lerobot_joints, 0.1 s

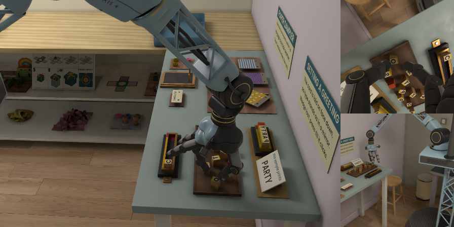R joints 24 55 33 96 -34 43 -116, 744 4 67, -7 7 -100, -76 64 9, 28, tips 0 -27 176, 30 125 157, 0 24 178, -30 125 157. Torso joints 574. Base. Camera 570 -680 731, 7 82 -56, 99 -10 -3
{"j1.pos": 23.9, "j2.pos": 54.5, "j3.pos": 32.6, "j4.pos": 96.5, "j5.pos": -33.9, "j6.pos": 43.2, "j7.pos": -115.8, "grip.pos": 18, "thumb_x.pos": 0.0, "thumb_y.pos": -26.7, "thumb_z.pos": 176.1, "index_x.pos": 30.3, "index_y.pos": 124.9, "index_z.pos": 156.6, "middle_x.pos": 0.0, "middle_y.pos": 24.4, "middle_z.pos": 178.1, "ring_x.pos": -30.3, "ring_y.pos": 124.9, "ring_z.pos": 156.6, "t1.pos": 574.3, "forward.pos": 0.0, "left.pos": 0.0, "turn_left.pos": 0.0}

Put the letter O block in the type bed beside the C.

{"j1.pos": 24.7, "j2.pos": 55.9, "j3.pos": 34.3, "j4.pos": 95.0, "j5.pos": -36.4, "j6.pos": 45.5, "j7.pos": -123.8, "grip.pos": 18, "thumb_x.pos": 0.0, "thumb_y.pos": -26.9, "thumb_z.pos": 176.0, "index_x.pos": 30.3, "index_y.pos": 125.0, "index_z.pos": 156.5, "middle_x.pos": 0.0, "middle_y.pos": 24.5, "middle_z.pos": 178.1, "ring_x.pos": -30.3, "ring_y.pos": 125.0, "ring_z.pos": 156.5, "t1.pos": 574.4, "forward.pos": 0.2, "left.pos": 0.0, "turn_left.pos": 0.0}
